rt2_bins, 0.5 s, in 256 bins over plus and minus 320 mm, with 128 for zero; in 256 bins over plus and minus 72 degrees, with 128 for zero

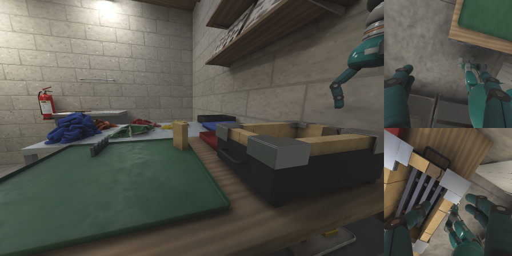R 295 -576 207, 0 1 -100, -93 -37 -1, 66, tips 0 -42 146, 12 41 147, -12 41 147. L 301 364 303, 0 0 -100, 0 -100 0, 126, tips 0 75 145, 12 -74 147, -12 -74 147. Base. Head -26 12. Camera 188 -40 210, 88 -43 -20, -43 -90 0

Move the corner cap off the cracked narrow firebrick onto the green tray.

0 121 119 122 127 128 145 120 128 128 128 128 128 128 128 128 128 128 128 128 128 128 128 0 128 128 128 128 128 128 128 128 128 128 128 128 128 128
